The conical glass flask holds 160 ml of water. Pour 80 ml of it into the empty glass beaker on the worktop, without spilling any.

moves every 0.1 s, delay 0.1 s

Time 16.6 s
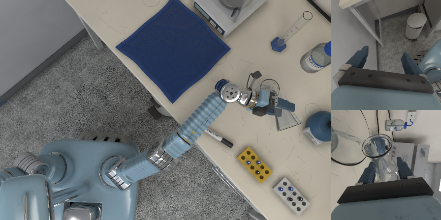C581 R607755293594527478531406513060e500766252 L344771311545567559545540420094e311769205

R498505501515500505500
R497506504517500506500
R498507503517500506500
R499507500517500506500
R499503499511500504500
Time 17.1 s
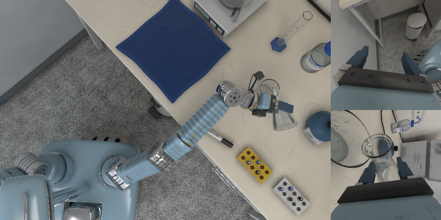C581 R607759294590541487540409487060e501766251 L344771311545567559545540420094e311769205

hold
R499498499
hold
hold
hold
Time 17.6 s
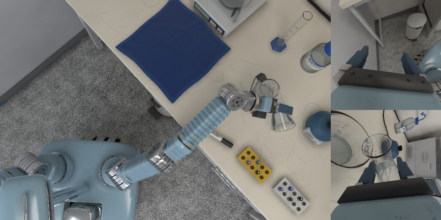C581 R607760294589545490542411481060e501766251 L344771311545567559545540420094e311769205

hold
R499498498
hold
hold
hold
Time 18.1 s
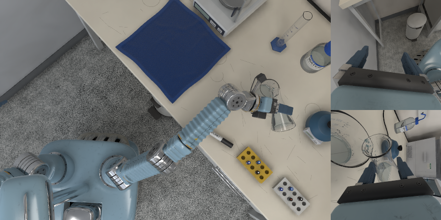C581 R607760294589545490542411481060e500766251 L344771311545567559545540420094e311769205

R498497499503500500500
R497498499506500502500
R496498498509500503500
R495498498510499503500
R492497497513499504500
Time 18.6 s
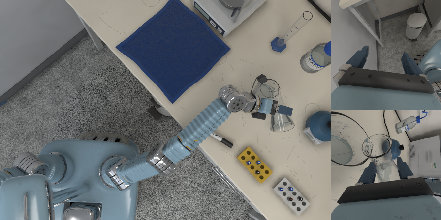C581 R606760294587548494545415473060e500765249 L344771311545567559545540420094e311769205

R490497496514499505500
R487497495515499506500
R485497494516498506500
R483495493517498506500
R482494494516498506500
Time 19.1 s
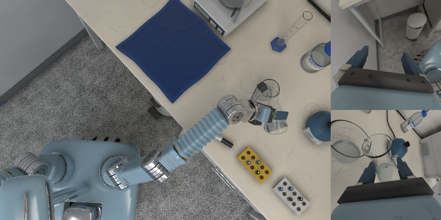C581 R600760292582556510554430453060e494760241 L344771311545567559545540420094e311769205

R482494496516498506500
R482494498516498506500
R482494499516498507500
R482495502515498507500
R483496504515498507500
